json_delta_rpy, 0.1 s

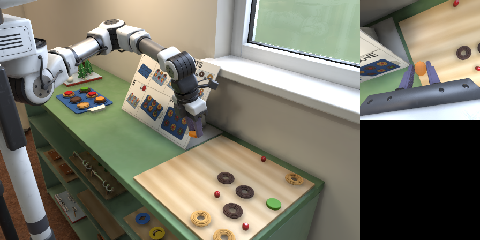R 578 -311 101, 25 -8 -97, -30 -95 0, 31. Camera -80 -787 560, 69 56 -46, 64 -77 0

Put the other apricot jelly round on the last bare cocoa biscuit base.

{"arm": {"position": {"x": -1.2, "y": 23.8, "z": 0.2}, "rotation": {"roll": 0.1, "pitch": 0.5, "yaw": 2.1}, "grip": 0.26}}
